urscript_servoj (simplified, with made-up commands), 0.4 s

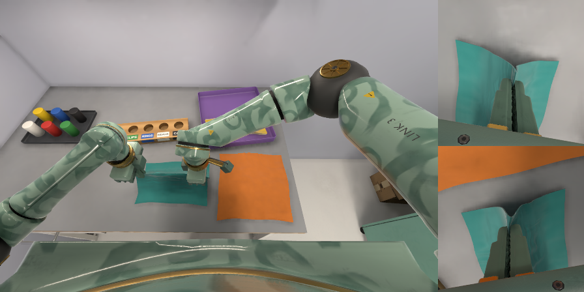R joints 87 -4 -119 92 -123 73 -6, 347 59 875, 5 0 -100, -100 5 -5, 2. L joints 16 43 -32 119 84 -122 -8, 355 261 875, 5 -1 -100, 100 -5 5, 2. Torso joints 396. Base. Head 0 57. Camera 116 0 1420, 54 0 -84, 0 -100 0
right: servoj([1.5178, -0.0681, -2.0775, 1.6070, -2.1526, 1.2826, -0.0987])
right: rq_move(250)
left: servoj([0.2858, 0.7520, -0.5566, 2.0809, 1.4706, -2.1367, -0.1338])
left: rq_move(250)
set_torso([0.396])
set_base([0.000, 0.000, 0.0000])
set_head([0.0002, 1.0007])

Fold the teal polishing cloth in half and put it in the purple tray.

right: servoj([1.6797, 0.0064, -2.0421, 1.7509, -2.1572, 1.3368, -0.0917])
right: rq_move(255)
left: servoj([0.4405, 0.7604, -0.5994, 2.1902, 1.6148, -2.2895, 0.0895])
left: rq_move(255)
set_base([0.000, 0.000, -0.0001])
